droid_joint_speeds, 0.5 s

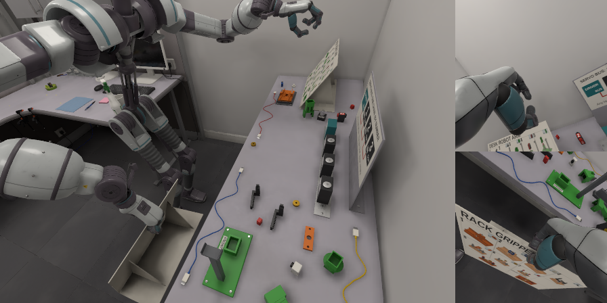R joints 66 97 -95 124 50 -40 46, 313 -500 775, -43 -1 -91, 91 0 -43, 0, tips 22 54 152, 30 71 154, 6 72 154. L joints 52 60 -23 125 20 -68 52, 740 358 1191, 57 8 -82, -81 -11 -58, 7, tips 24 -38 133, 27 -78 135, 8 -54 93. Torso joints 509. Base. Camera 814 -751 1483, -34 66 -67, 92 37 -11

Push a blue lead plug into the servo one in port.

[-0.29, -0.50, -0.10, -0.57, -0.27, 0.25, 0.25, 1.00, 0.000, 0.000, 0.000, 0.000, 0.000, 0.000, 0.000, 0.000, 0.000, 0.00, 0.00, 0.00, 0.00, 0.00, 0.00, 0.00, 0.94, 0.000, 0.000, 0.000, 0.000, 0.000, 0.000, 0.000, 0.000, 0.000, 0.000, 0.000, 0.000, 0.000]
